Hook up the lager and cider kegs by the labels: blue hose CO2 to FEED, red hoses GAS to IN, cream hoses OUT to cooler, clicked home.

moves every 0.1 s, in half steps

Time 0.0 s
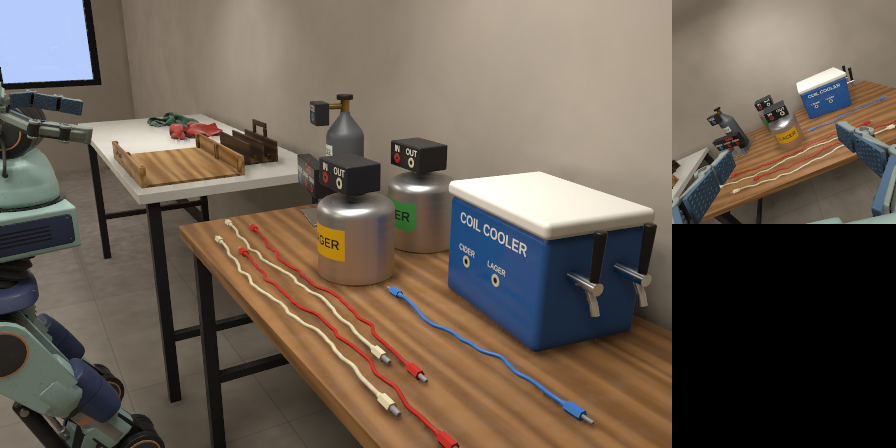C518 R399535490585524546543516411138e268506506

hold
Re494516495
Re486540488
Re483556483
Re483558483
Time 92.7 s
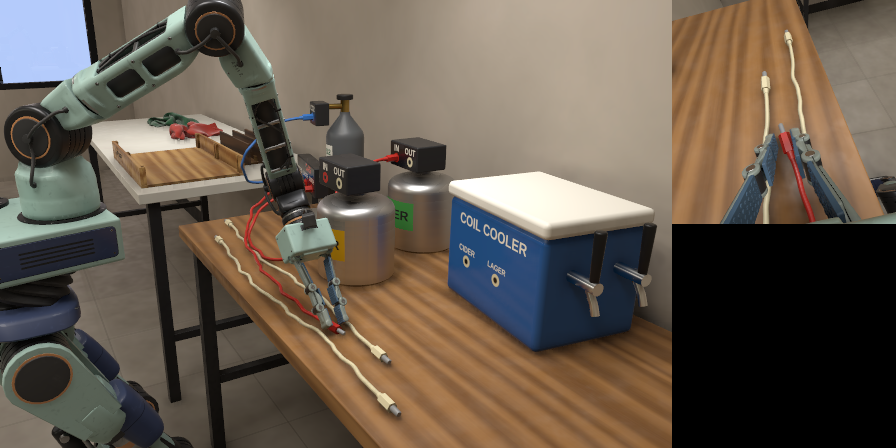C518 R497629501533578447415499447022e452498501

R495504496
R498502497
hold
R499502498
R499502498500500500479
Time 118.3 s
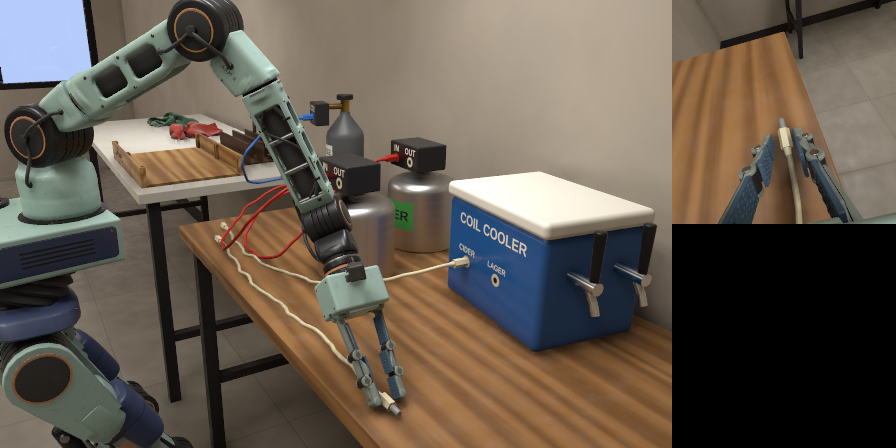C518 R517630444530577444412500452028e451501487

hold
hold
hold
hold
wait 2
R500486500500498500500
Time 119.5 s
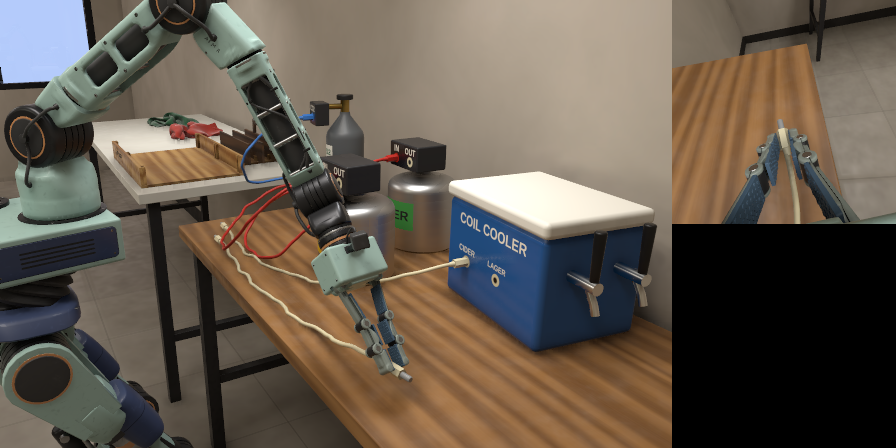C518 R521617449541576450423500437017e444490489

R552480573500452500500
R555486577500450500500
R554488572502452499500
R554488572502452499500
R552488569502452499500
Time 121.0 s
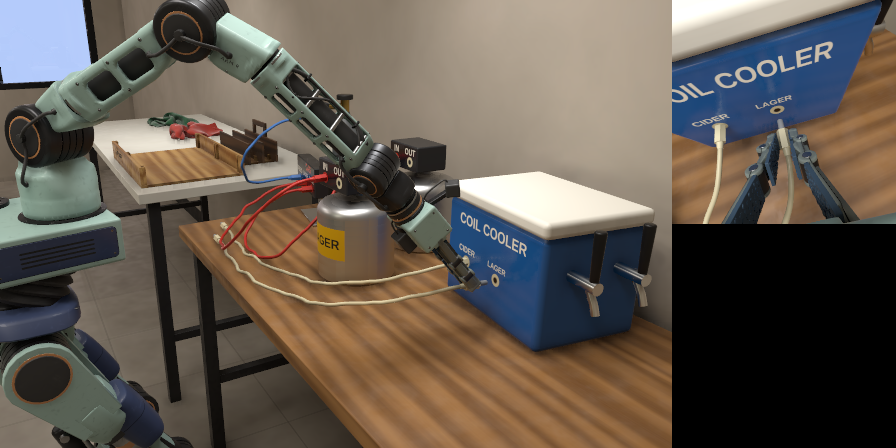C518 R559609500561576521533500405017e448500481

R505500504502498499500
hold
R499500498
hold
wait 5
R503500500
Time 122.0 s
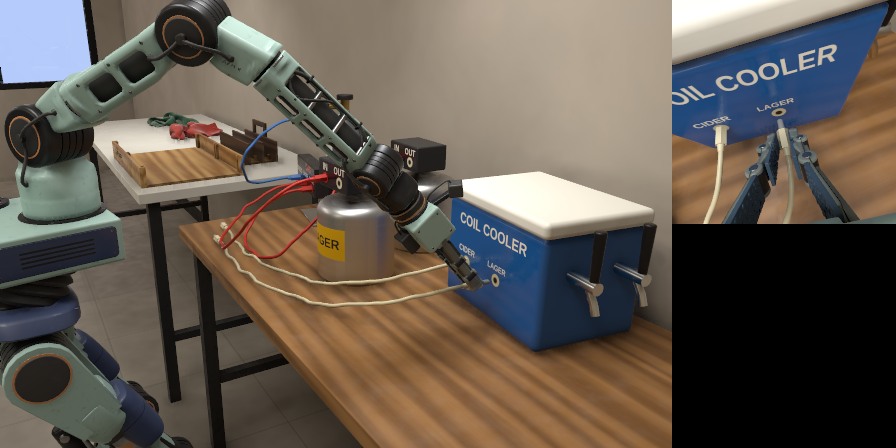C518 R559609500561576522533501406017e448501480

R506500501498500501500
R508498501
R511498502
R511498502
R511500505
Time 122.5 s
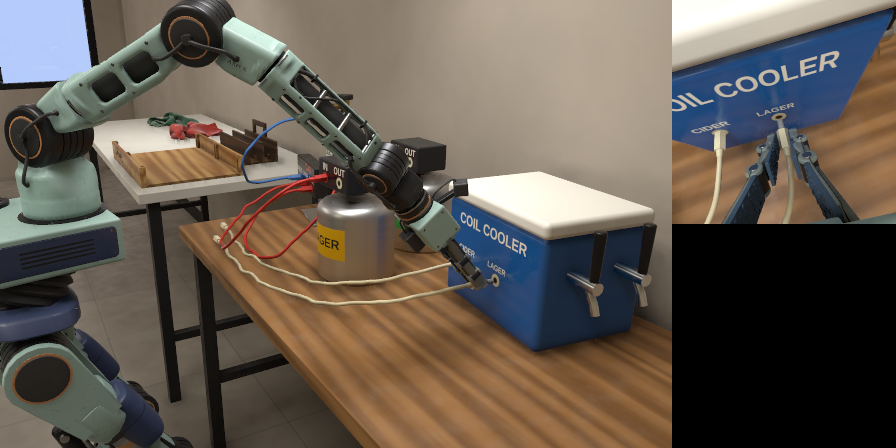C518 R562609501561576522534500406017e450501483

R511500505
R511500505
R511500502
R511498502
R512500503
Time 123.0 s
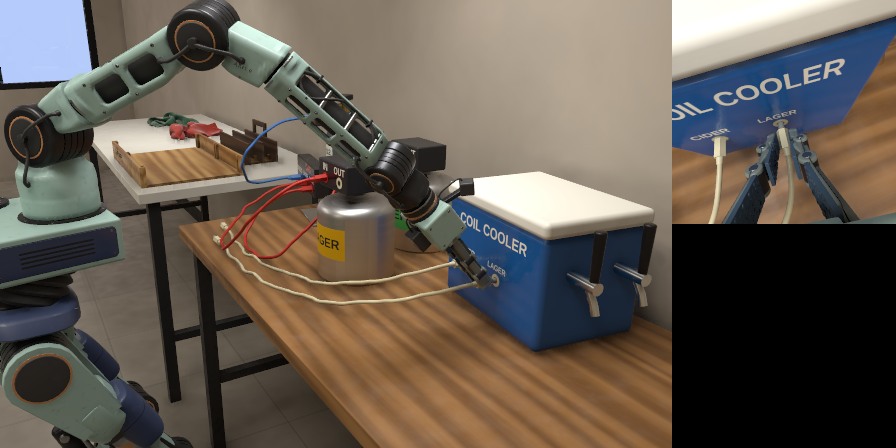C518 R564609502561576522534500406017e451503485

R513500505
R513500505499500498500
R512500503
R515500504
R518502504
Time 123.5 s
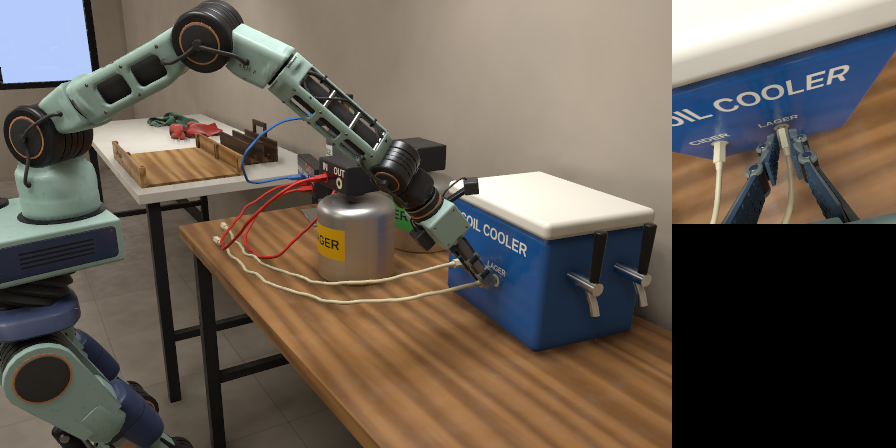C518 R566609502560577522534500406017e452504487

R519502506
R519500506
R519500506
R519500506
R522500507
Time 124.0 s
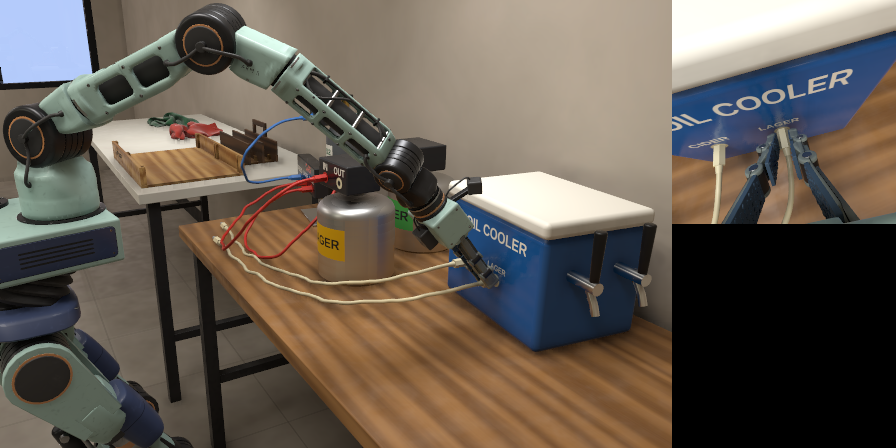C518 R567609503560577522534500406017e453505489

R525500507
R527500507
R529500509
R503504500500500500500
R500502500500502497500
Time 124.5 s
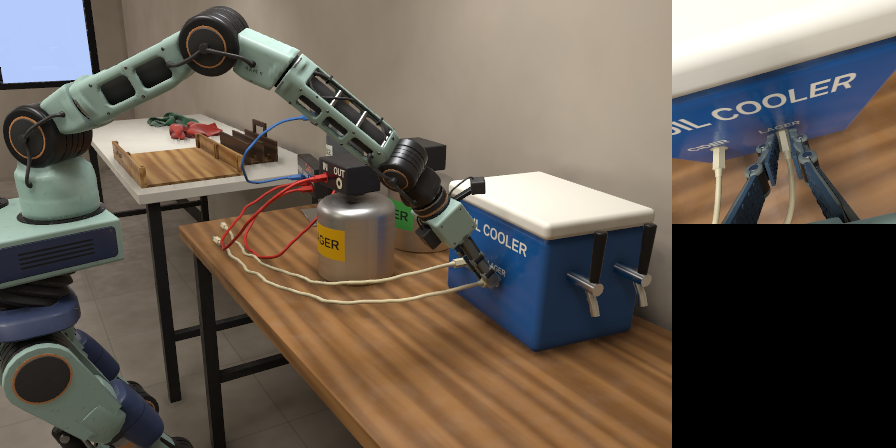C518 R568609503559578522534500406017e454505490

hold
hold
hold
hold
R499500498500500497500
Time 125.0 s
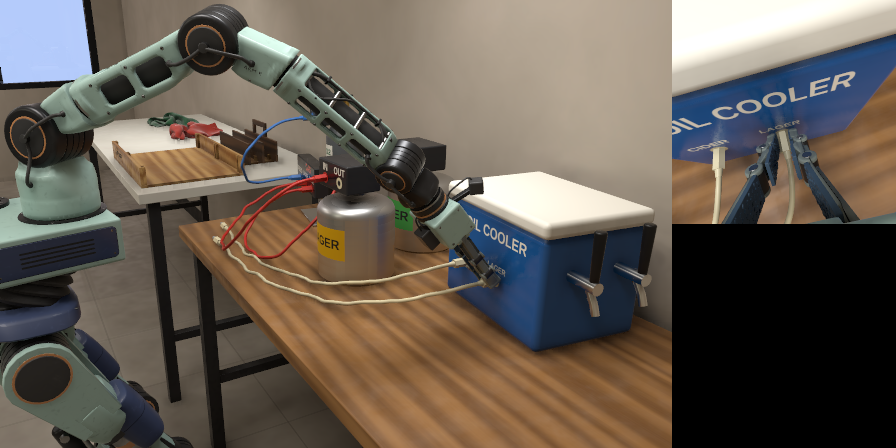C518 R568609503560577521534500406017e454505489

R496500498
hold
hold
R500500500500500500500
hold
hold
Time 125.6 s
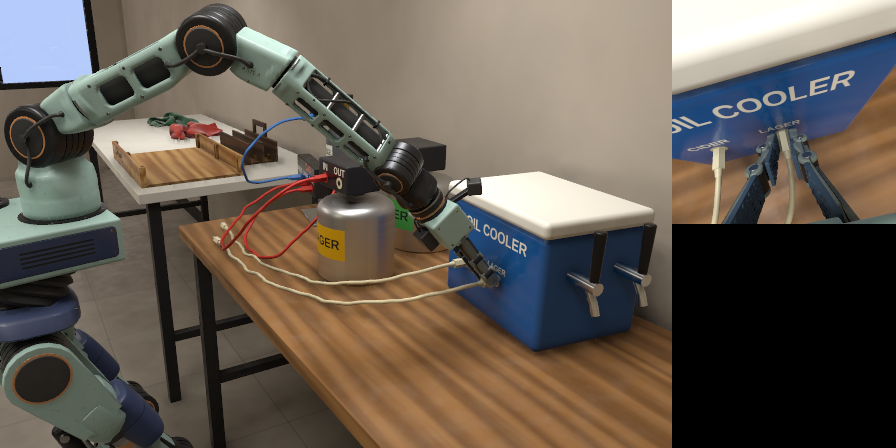C518 R568609503561576522534500406017e453505488

hold
R500500500500500500515
R500500500500500500513
hold
hold
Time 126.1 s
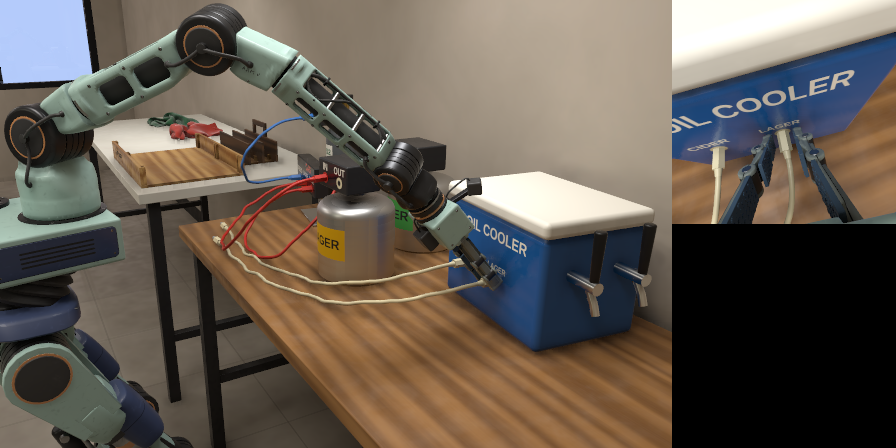C518 R568609503561576522534500406030e453505488

R496494498
R488482494
R473466490500498500500
R455446488500494500500
R438434495501488502500
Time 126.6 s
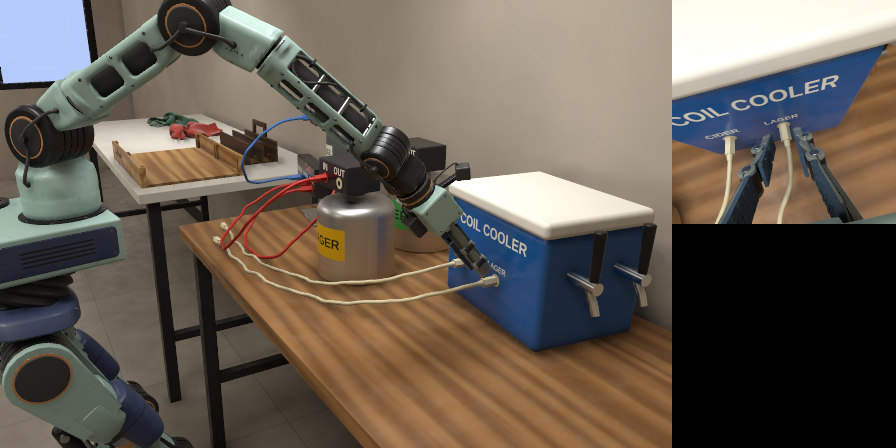C518 R560600501561576523536499407030e448497485

R417432515501482502500
R405438536501478502500
R403446550500476503500
R402450555500476503500
R399450558501476502500
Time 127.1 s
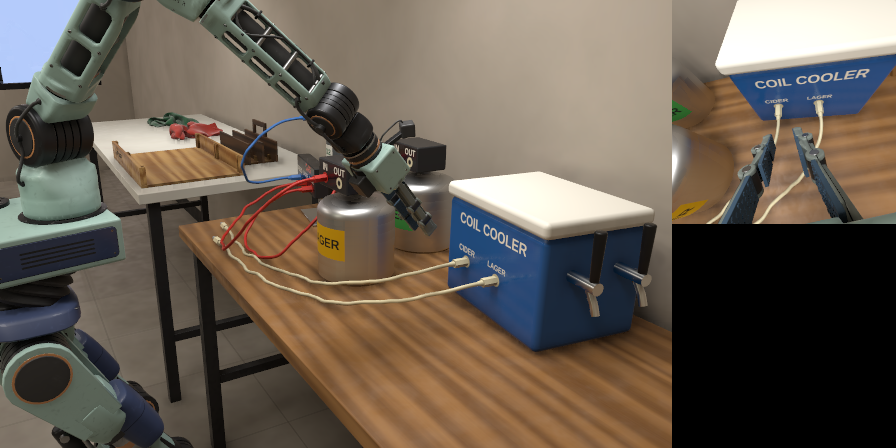C518 R535584512555576534554499416030e429478480

R401450554501476502500e429452490
R402452555501474502500e429454497
R400452559501474502500e428456509
R403454564502474503500e432460519
R404456569502472503500e436462524
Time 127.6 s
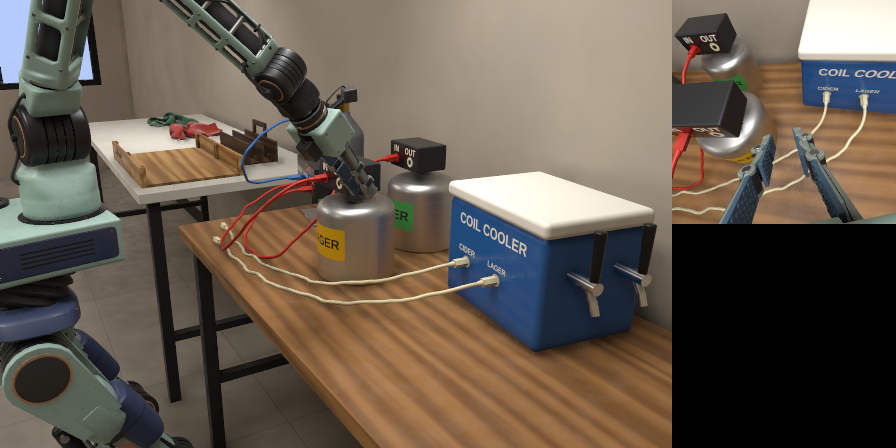C518 R508571528546576545571499430030e409465481

R406460572501470502500e442466529
R410466577501468502500e447472533
R411472586501466502500e455478537
R416476592501466502500e465482537
R422482597501464502500e480488531
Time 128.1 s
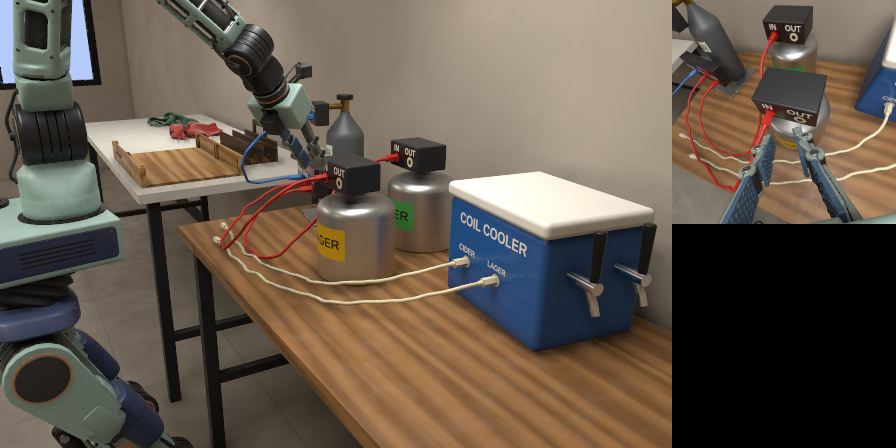C518 R484563550531577556588499453030e395458491

R429492600501464502500e497494520
R436500602501464502500e515502507
R435510605501462502500
R435520605501464502500
R437530601501466502500
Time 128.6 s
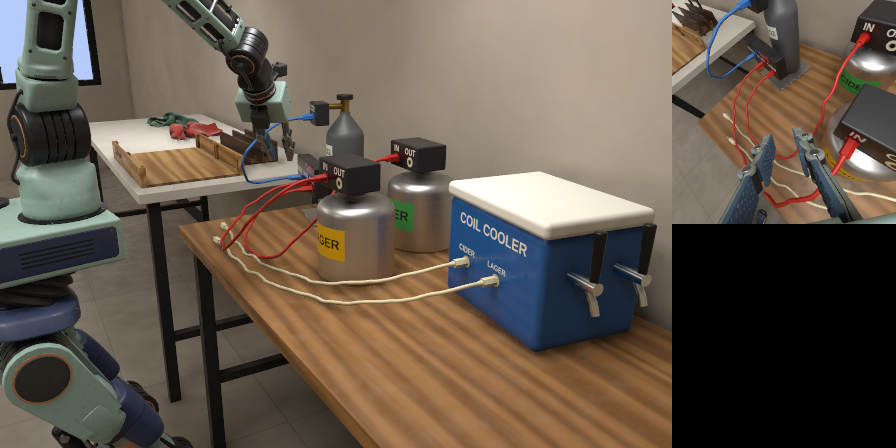C518 R466566578510577563599500484030e400458494

R438538596501468502500
R437546594501470502500
R439552593502472499500
R441558589502474499500
R440564587500474500500e586546544
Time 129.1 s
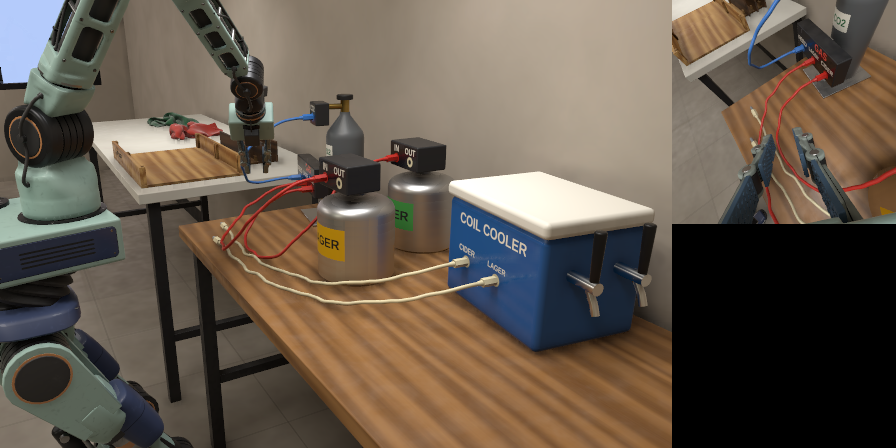C518 R451578600494577564600500509030e421466500

R443566582500476500500
R442568581500476500500
R444570579500478497500
R442572581500478497500
R446568576500478500500
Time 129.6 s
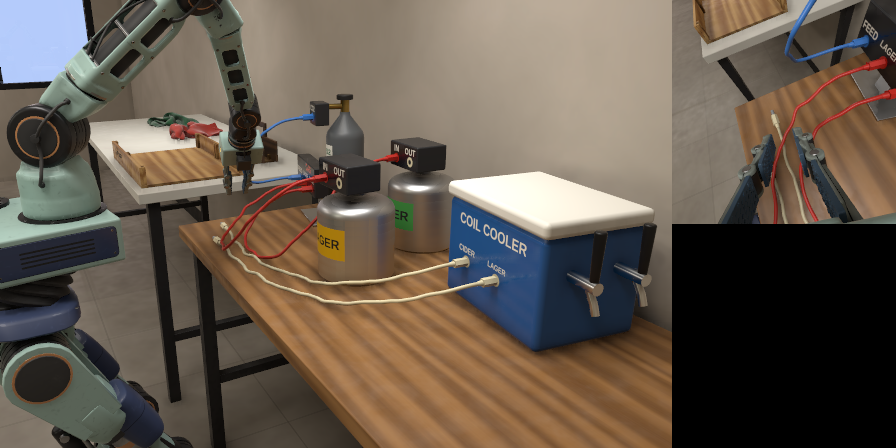C518 R433599625478577560594500534030e440481519

R453564568500480500500
R462560557502484499500
R477546536502490499500
R492528516
R499512506499498498500
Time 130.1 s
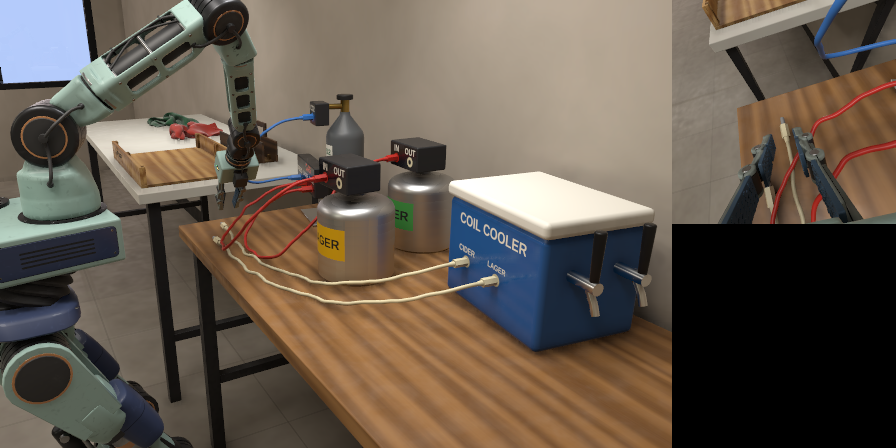C518 R426611635472577558590500544030e446494534

hold
hold
hold
hold
R497512507500502500503
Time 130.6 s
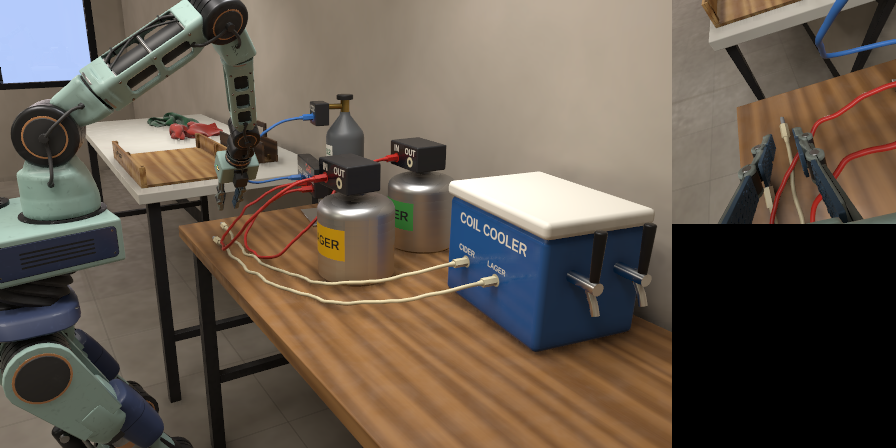C518 R426611636472577557590500544030e446494535

R492526516500502500497
R486544525
R483556532500500500496
R484556526
R488546521502500499500
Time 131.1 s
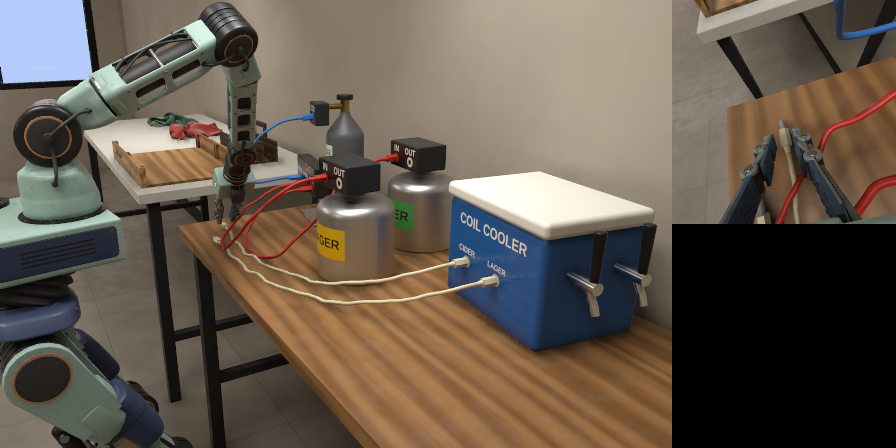C518 R422624642472577557590501544026e448504544

R494534512502500499500
R495526506
R498514504
hold
hold
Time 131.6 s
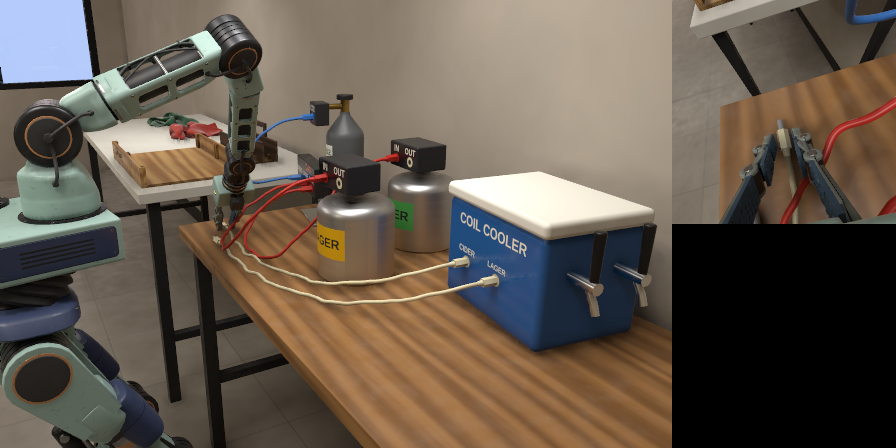C518 R421629644472577557590500544026e450510546

R500500500500500500474
hold
hold
hold
hold
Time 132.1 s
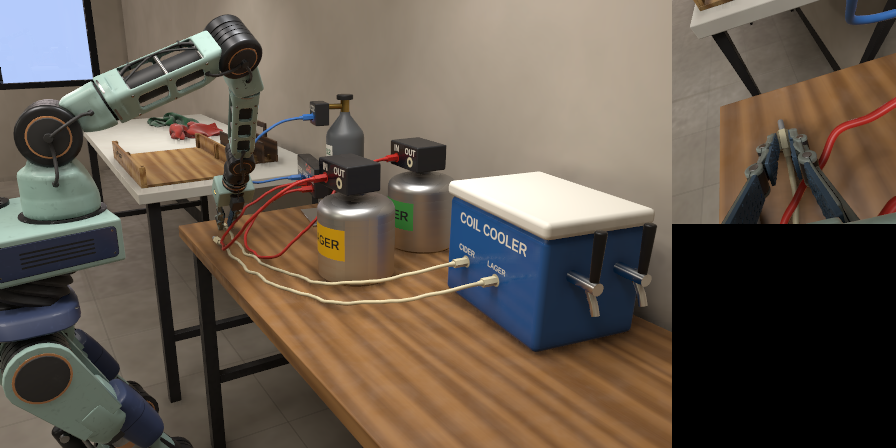C518 R421629644472577557590500544017e450510546

hold
R499484498
R495468493500502503500
R480454472495498506500
R457450447491490511500
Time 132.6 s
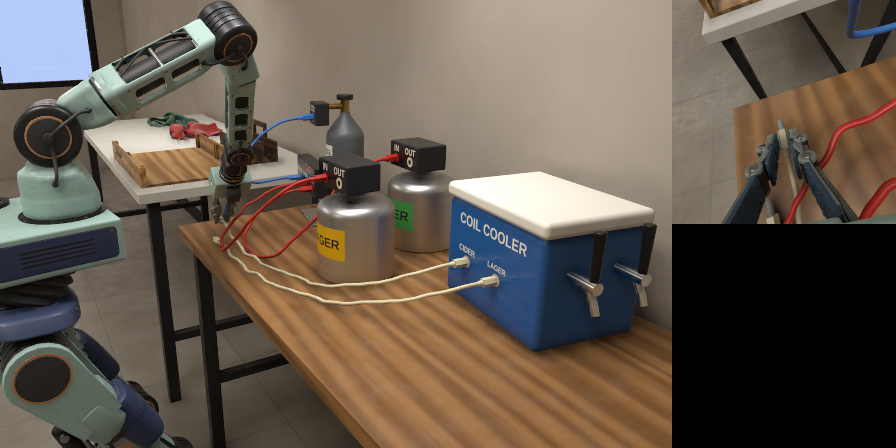C518 R418621640469577555589504545017e448504544

R439452425489482515500e483446466
R432458411486478518500e483452466
R435456402483476517500e478450466
R447450398483478517500
R468440397484482516500
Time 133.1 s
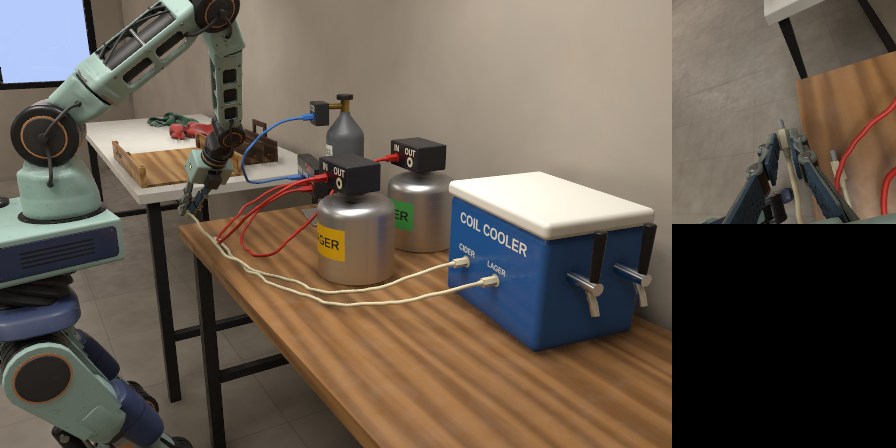C518 R403610618451578540579521558017e442489533

R491432401486486515500
R512426403489490513500
R528424409491494511500
R540422412491498509500
R551424417495502506500e446454435
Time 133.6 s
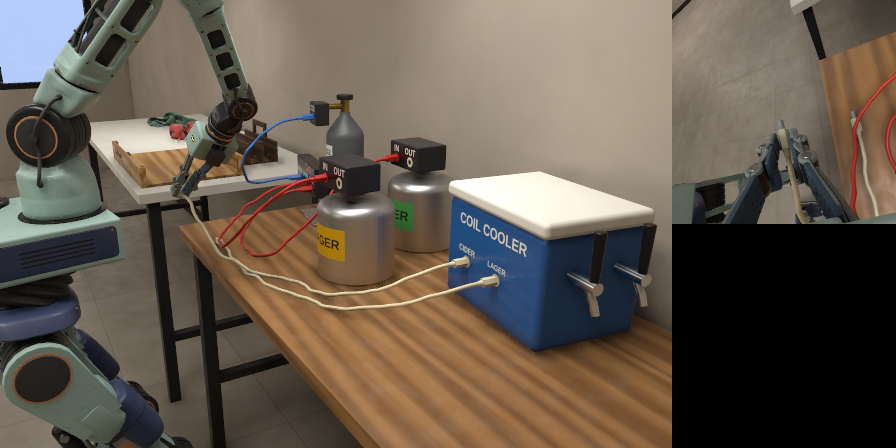C518 R409588590441575530573533560017e430472516

R560428418496504505500
R567434418498506504500
R574436421498508501500
R577438423500510500500
R580442426500510500500e470488468
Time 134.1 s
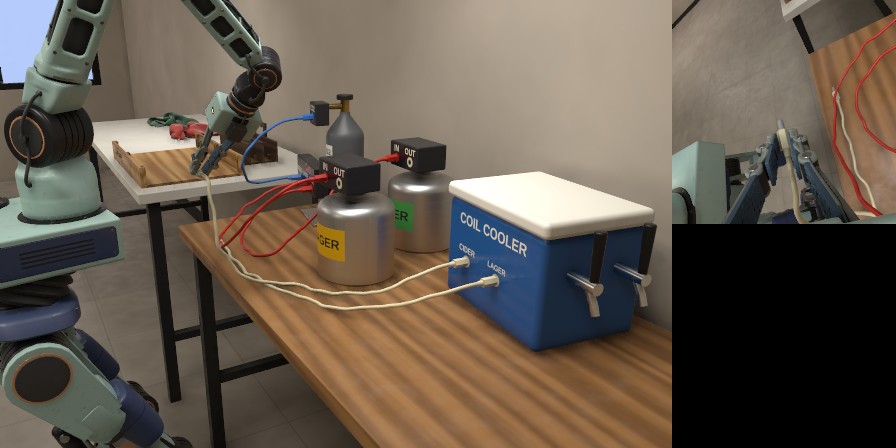C518 R427571569444575534577534553017e415463503

R583446426502512499500
R587452428502512499500
R593454431502514496500
R598460435504516495500
R602466437503518493500e520516466
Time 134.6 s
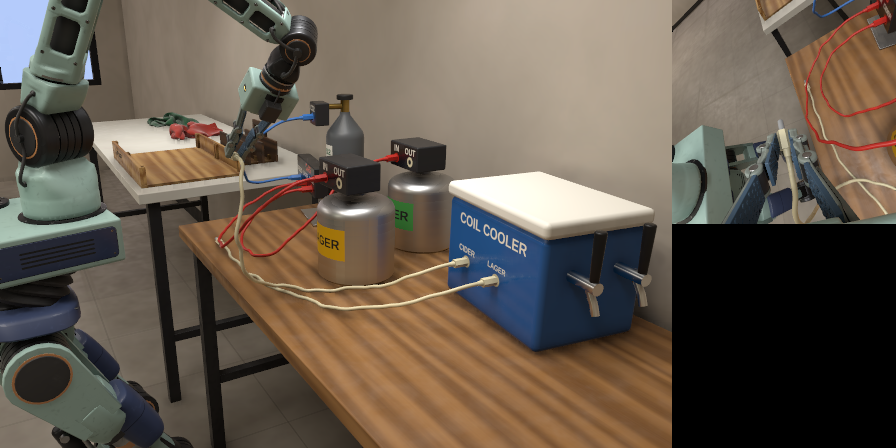C518 R451558551451576544585530543017e412462496

R610474441504518492500
R614480446506520491500
R616490452506522491500
R615496458505522489500
R618504465506522488500
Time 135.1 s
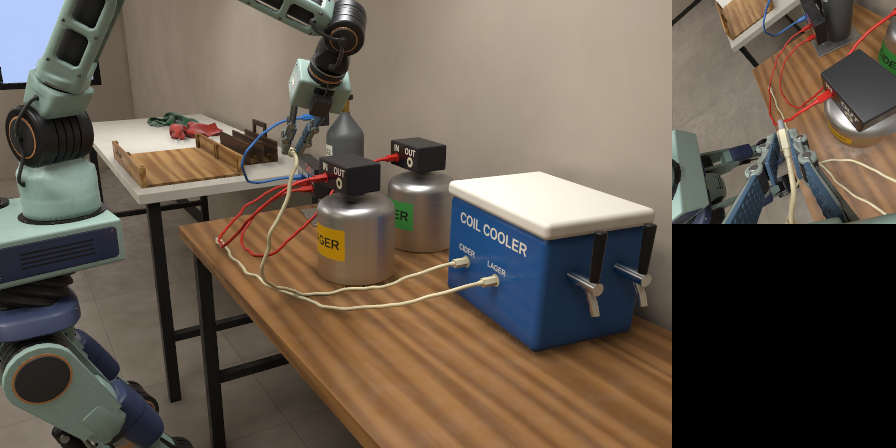C518 R482554537466576555594521527017e422470487

R622508474506522488500e549546472
R624514488505524489500e554550479
R624520502505526489500e557554491
R618528524504524492500e559556507
R613532542504524495500e563560519
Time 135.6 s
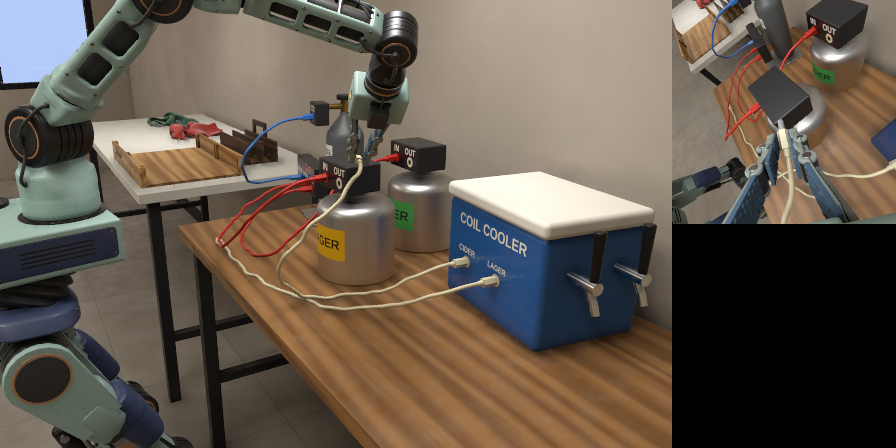C518 R514559537484575564599515508017e438485484

R603536562502524499500e560560533
R592538577503524500500e556560541
R578540589501526502500e545550546
R571538599502530503500
R551534609501540504500
